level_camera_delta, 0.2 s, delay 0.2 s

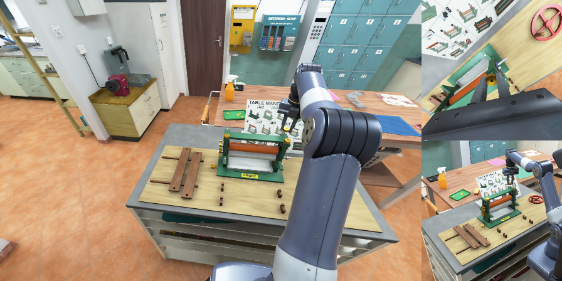R 325 414 551, 0 100 0, 87 0 -49, 23. Base. Camera 662, 0 66 75, 100 0 0

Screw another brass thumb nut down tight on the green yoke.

R501516500500500500492 B500500500
